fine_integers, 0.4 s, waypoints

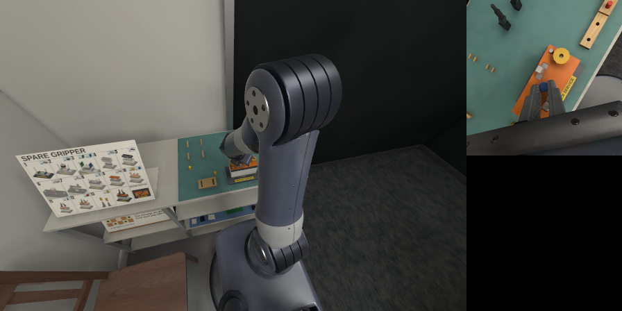R 431 0 135, 31 -32 -90, -71 -70 1, 14. Base. Head -13 52. Camera 14 151 732, 60 -15 -79, -23 -97 1
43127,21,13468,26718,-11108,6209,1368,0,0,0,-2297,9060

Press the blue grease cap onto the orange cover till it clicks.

43070,-35,12564,26719,-11108,6211,0,9,17,-3,-2295,9060
